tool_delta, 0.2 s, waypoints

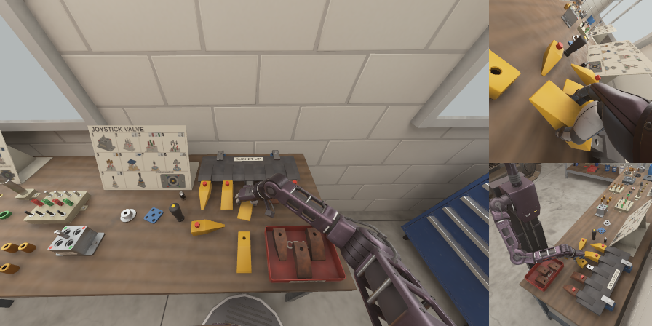R 10 588 345, 5 98 17, -98 1 22, 38, tips 13 14 105, 21 65 105, 5 65 105, -9 36 47, -18 35 43. Base. Camera 650, 0 71 70, 100 0 0

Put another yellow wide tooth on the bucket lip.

R497500496500499500485t502543481i497477493m500477491r500500500l501499501 B500500500
